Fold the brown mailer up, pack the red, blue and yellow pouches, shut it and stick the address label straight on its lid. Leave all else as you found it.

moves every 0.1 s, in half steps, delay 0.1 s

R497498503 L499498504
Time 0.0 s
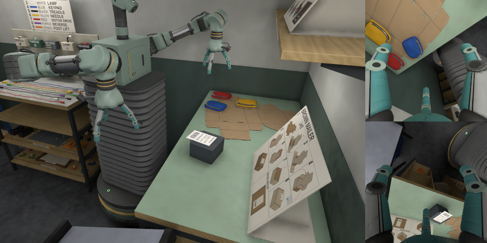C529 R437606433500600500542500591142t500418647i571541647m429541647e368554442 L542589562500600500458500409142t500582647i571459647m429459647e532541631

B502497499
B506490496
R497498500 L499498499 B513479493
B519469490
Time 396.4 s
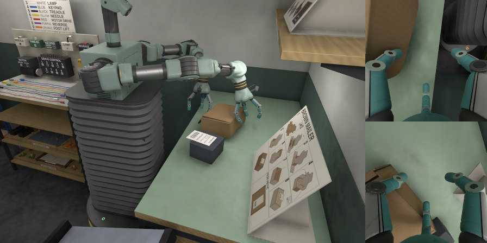C529 R582636511532593480493481402087t500448647i545526647m456526647e503569487 L525646553493597476404487475111t500565647i552469647m444468646e509580634

Rt500498499 Li514490496
Li515490496
Li515490496
Li515490496
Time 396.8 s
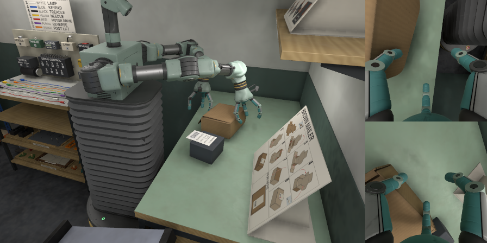C529 R582636511532592480493481402087t500449646i545526647m456526647e503569486 L525645552493597475404487475112t500565647i554468647m444468646e510579634

Rm497499500 Li516490496
R493500501 L503494494
R494504500m497498500 L503492494i516490496
R496508499 L503490494
R497510497m496498500 L503490494i515490495
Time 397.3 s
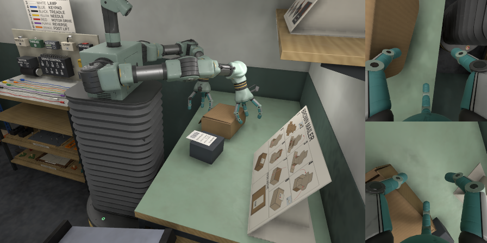C529 R582637510532592480493481402087t500448646i545526647m456526647e503569487 L525645552493597475404487475113t500564647i556468647m444468646e510579634

R499512499 L503490494i515490496
R499510499 L503490494
R497508500t500498501 L503486494
L503484494i511493496
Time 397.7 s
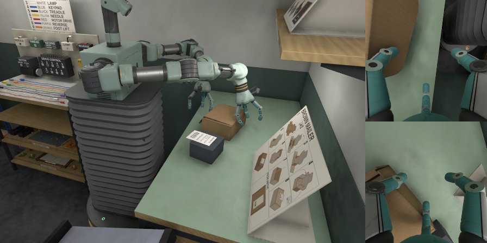C529 R583639510532593480493481402087t500448646i545526647m456526647e503571488 L525644552493597475404487475116t500565647i560465646m444468646e510579634

R493504501 L503482494i509493497
L504480493i508494497
L506480492i506495498
L507480493i505496498
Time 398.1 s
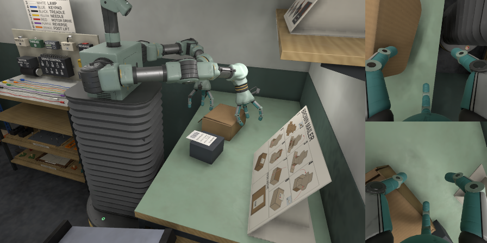C529 R583639510532593480493481402088t500447647i545526647m455526647e503572488 L525641552493597475404487475118t500565647i562464645m444468646e510578633

L507480493i504497499
Rt500499499 L507480493i503497499
Rt500500499 Li502497499
Li501498500
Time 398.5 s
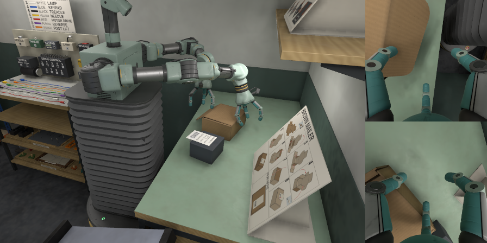C529 R583639510532593480493481402088t500448647i545526647m455526647e503572488 L526638551494597475404487475118t500565647i562465645m444468646e510576633

L500494497i499499500
Li499500501
Li498500501
Li498500501
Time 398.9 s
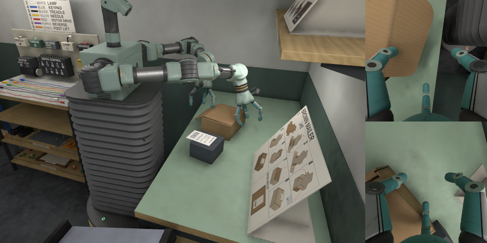C529 R583640510532593480493481402088t500448646i545526647m454525647e503572488 L527638551494597475404487475116t500565647i560465646m444468646e510576633

Li498500500
Rm498500499 L492500500504498499500i497501500
Rm499500499 L484500504507498496500i497501500
Rt500500501 L476504507510498493500i497501501
L472508511510498493500
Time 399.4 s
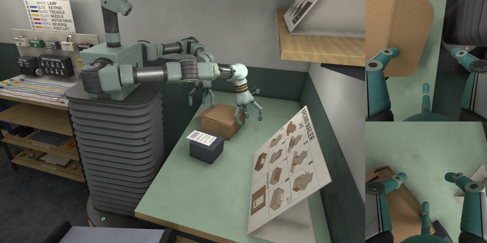C529 R583640510532593480493481402088t500448646i545526647m453525646e503572488 L526638551495597477404489474115t500565647i558466646m444468646e510576632

Rm500500501 L470514513510500493500i499501500
L470516515510500493500i500501500
Rm501500501 L474520514511500494500
L476522513510498496500
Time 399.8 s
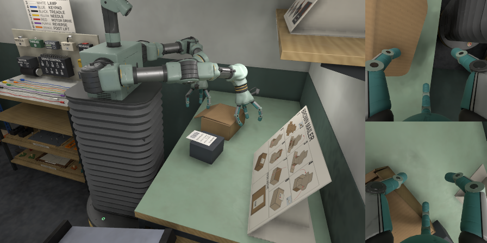C529 R583640510532593480493481402089t500448647i545526647m453526647e503572488 L522640554499598482404494473113t500565647i556467647m444468646e510575633

L479526510510498496500
Rm501500500 L482526507507498496500
L484526504507500496500
L489526503507500496500e509504489
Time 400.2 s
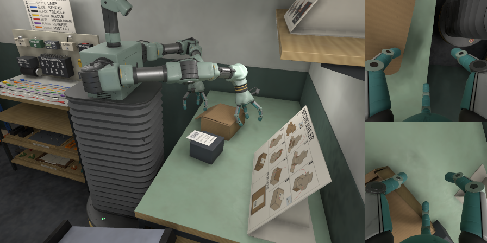C529 R583640510532593480493481402088t500448647i545526647m454525647e503572488 L518645556502599487404499472114t500565647i556468647m444468646e511577632

L490524501
L494522500503500497500
Rt500500499 L496520499
R494496497 L497520500
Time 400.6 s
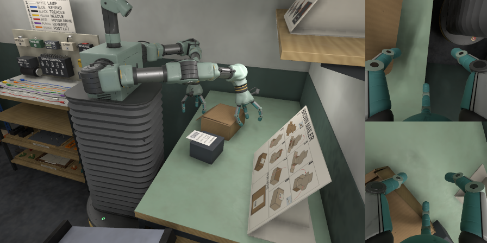C529 R583640510532593480493481402088t500448647i545526647m455526647e503573488 L517649557504599490404501472113t500565647i556468647m444468646e512578631

L497514500
hold
Li501499500
hold
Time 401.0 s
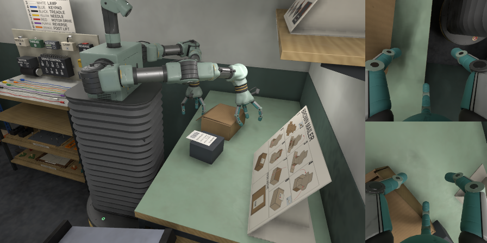C529 R583640510532593480493481402088t500448646i545526647m455526647e503572488 L517652557505599490404502472113t500565647i555468647m444468646e512579631

Rt500500501 Li502498499
hold
L501498496500500497500
L504494493499500496500i502498500
L509492492496500493500
L510490490496500493500
L509490492494500491500i504497499
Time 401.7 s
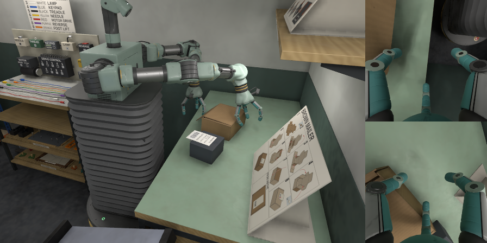C529 R583640510532593480493481402087t500449647i545526647m455526647e503572488 L518652556506599490404503472112t500565647i554469647m444468646e512579631

Rt500500499 L509492492494500491500i505496499
L507492493i506495499
Rt500499499m500500499 L503494494
Li507494499
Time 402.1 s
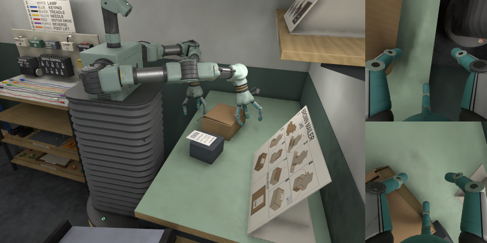C529 R583640510532593480493481402086t500449646i545526647m455526647e503572488 L519651555511599487404506472111t500565647i553470647m444468646e511580632

Li507494498
Rt500498500 Li508494498
Rm498500500 Lt500502500i509493498m498499500
L497498500500498497500t500511500i518489497m491495500
